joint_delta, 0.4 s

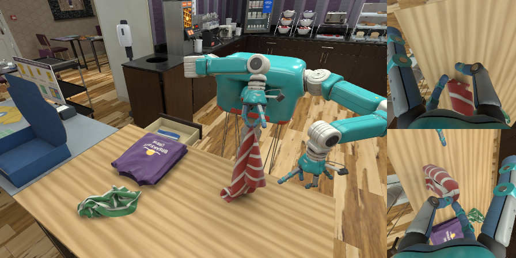R joints 105 15 -65 80 -100 90 -39, 455 103 1182, 38 14 -91, 57 -82 11, 1, tips 0 -5 122, 96 0 108, 0 9 122, -96 0 109. L joints 65 68 -62 102 -92 89 83, 462 324 1004, 0 0 -100, 81 59 0, 22, tips 0 18 123, 96 0 109, 0 -18 123, -97 0 108. Torso joints 508. Base. Camera 1112 249 1590, -71 -44 -55, -51 86 -2

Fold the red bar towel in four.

R461512476481475463461499t500505497i500500500m500491495r500500500 L500500500500500500500499t500499499m500500500r500500500 B500500500
